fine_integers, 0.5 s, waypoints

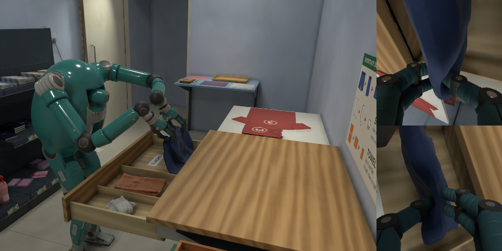R 592 -66 903, 45 47 -76, 89 -24 38, 3, tips 0 -12 144, 12 9 144, -12 8 144. L 593 95 904, 46 39 -80, -89 21 -41, 4, tips 0 10 143, 12 -12 145, -12 -11 145. Base. Camera 1069 -1417 1476, -26 91 -33, 96 29 3
59151,-6596,90346,-21844,-18972,-10661,292,0,-1176,14410,1152,895,14422,-1151,756,14387,59314,9499,90418,-16557,18661,-189,398,0,995,14324,1152,-1166,14518,-1151,-1060,14537,0,0,0

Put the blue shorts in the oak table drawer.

50959,-6633,82214,-21310,-19109,-9724,0,0,968,13259,1152,-491,13816,-1151,-523,13837,51177,9590,82279,-17171,18869,636,56,0,-927,13273,1152,372,13873,-1152,515,13840,7,3,0
